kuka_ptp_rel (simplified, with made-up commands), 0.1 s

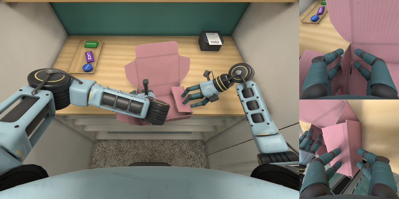R joints 9 32 -6 108 -108 98 -68, 416 -179 70, -3 62 -78, 3 -78 -62, 36, tips 18 -26 131, 19 26 131, -19 27 131, -19 -27 131. L joints 70 12 -107 107 -155 107 21, 447 46 63, 69 33 -65, 27 -94 -19, 25, tips 19 20 131, 19 -21 131, -19 -20 131, -19 20 131. Torso joints 761. Base. Head 0 60. Camera 119 -1 585, 50 0 -86, 0 -100 0

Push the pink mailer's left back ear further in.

R: GRIP(36.4)
L: PTP_REL {A1 1.03, A2 0.61, A3 0.51, A4 0.16, A5 2.11, A6 -0.61, A7 -0.03}
L: GRIP(23.4)
